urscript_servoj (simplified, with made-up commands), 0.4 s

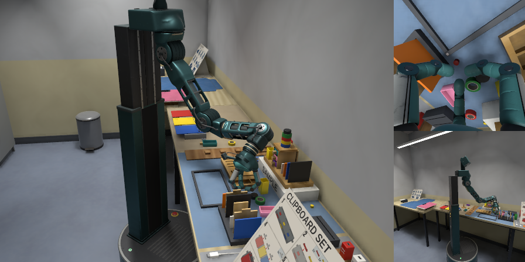R joints 1 32 69 -51 -108 -82, 536 -116 853, 3 -19 -98, 36 92 -17, 20, tips 0 -19 136, 16 9 137, -16 9 137. Torso joints 691. Base. Camera 1011 -1081 1569, -54 74 -40, 81 59 1
servoj([0.0155, 0.5594, 1.1974, -0.8889, -1.8908, -1.4229])
rq_move(220)
set_thumb([0.000, -0.019, 0.136])
set_index([0.016, 0.009, 0.137])
set_middle([-0.016, 0.009, 0.137])
set_torso([0.691])
set_base([0.000, 0.000, 0.0000])

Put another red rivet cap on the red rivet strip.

servoj([0.0424, 0.5873, 1.0192, -0.8594, -1.7732, -1.3206])
set_thumb([0.000, -0.019, 0.137])
set_index([0.015, 0.009, 0.136])
set_middle([-0.015, 0.009, 0.137])
set_base([0.000, 0.000, 0.0001])
